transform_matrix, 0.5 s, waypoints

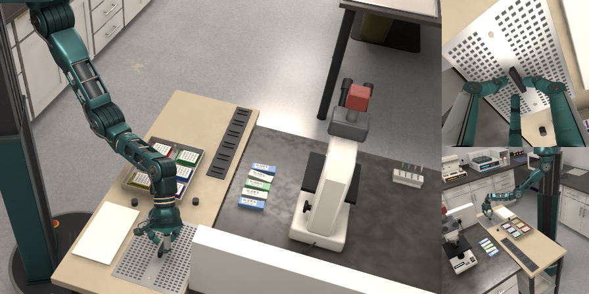R 347 -511 938, 0 0 -100, 0 100 0, 32, tips 0 -24 153, 21 12 153, -21 12 153. Base. Camera 220 -1412 2136, 21 72 -66, 97 -21 8
matrix: -1.000 0.004 0.000 0.347 0.004 1.000 0.003 -0.511 0.000 0.003 -1.000 0.938; gripper: 0.032; thumb: 0.000 -0.024 0.153; index: 0.021 0.012 0.153; middle: -0.021 0.012 0.153
base: 0.000 0.000 0.000

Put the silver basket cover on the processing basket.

matrix: -1.000 0.004 -0.006 0.347 0.004 1.000 -0.002 -0.511 0.006 -0.002 -1.000 0.913; gripper: 0.015; thumb: 0.000 -0.014 0.153; index: 0.014 0.008 0.153; middle: -0.013 0.008 0.153
